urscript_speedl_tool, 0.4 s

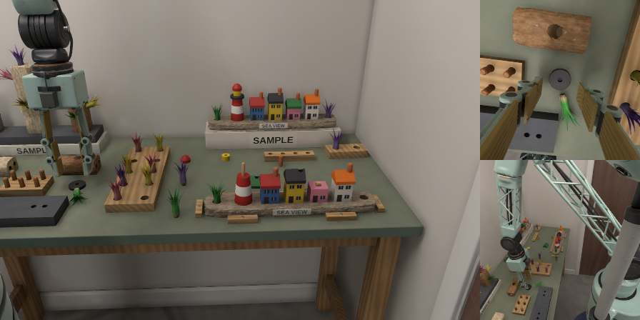R -441 479 890, 2 99 -10, 100 -2 3, 62. Base. Camera 544, 0 46 89, 100 1 0

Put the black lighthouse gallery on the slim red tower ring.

speedl(in_tool([0.000, -0.002, 0.008, 0.00, 0.00, -0.01]), a=5)
rq_move(166)
set_base([0.000, 0.000, 0.000])
